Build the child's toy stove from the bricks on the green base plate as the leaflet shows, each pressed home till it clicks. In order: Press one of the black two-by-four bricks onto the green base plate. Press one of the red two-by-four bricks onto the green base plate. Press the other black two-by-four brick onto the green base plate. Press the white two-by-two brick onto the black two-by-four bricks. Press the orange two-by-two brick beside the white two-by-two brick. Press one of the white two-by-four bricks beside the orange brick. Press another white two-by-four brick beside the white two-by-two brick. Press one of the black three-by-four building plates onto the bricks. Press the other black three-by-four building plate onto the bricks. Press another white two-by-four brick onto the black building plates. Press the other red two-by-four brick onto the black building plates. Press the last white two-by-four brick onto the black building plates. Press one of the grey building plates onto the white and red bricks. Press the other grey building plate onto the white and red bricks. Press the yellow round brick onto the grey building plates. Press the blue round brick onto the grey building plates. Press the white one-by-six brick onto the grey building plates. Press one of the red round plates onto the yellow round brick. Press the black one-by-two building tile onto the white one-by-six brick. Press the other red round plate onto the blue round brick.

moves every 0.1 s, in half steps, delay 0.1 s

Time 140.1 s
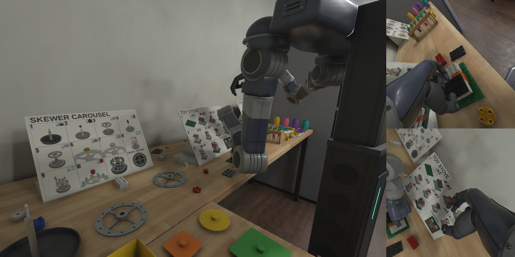C513 R571507508500600500402500520038t515520625i524573626m506573626r490540566l478539559e653507513 L565581476500600499429499429018t517476606i517431607m506457573r490460565l479461558e550558389

Lt500498500i500504500l500500501
Lt500498500i500505500
Lt501497500i501505500
Lt501497500i501505500
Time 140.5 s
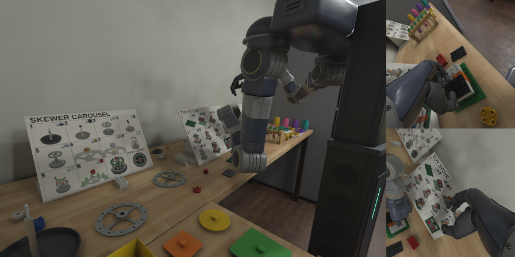C513 R571507508500600500402500520038t515520625i524573626m506573626r490540566l478539559e653507513 L565581477500600500429500430013t517473606i517435608m506457574r490460566l479461560e550558390

L500500498t501497500i501505500
Lt500497500i500505500
Lt500497500i500505500
L500500498t499497500i500505500
